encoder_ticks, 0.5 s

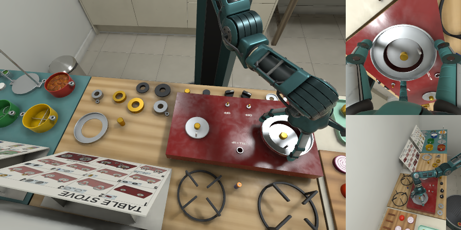R joints -60 54 49 41 -101 97, 294 518 102, 0 -1 -100, 88 -47 0, 146, tips 0 -82 153, 70 40 153, -70 40 153. Torso joints 709. Base. Camera 680 435 654, -33 -38 -87, -65 75 -8
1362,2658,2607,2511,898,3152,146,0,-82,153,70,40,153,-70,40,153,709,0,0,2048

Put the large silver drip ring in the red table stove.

1363,2652,2591,2511,918,3136,131,0,-71,156,51,29,158,-51,29,158,709,0,0,2048
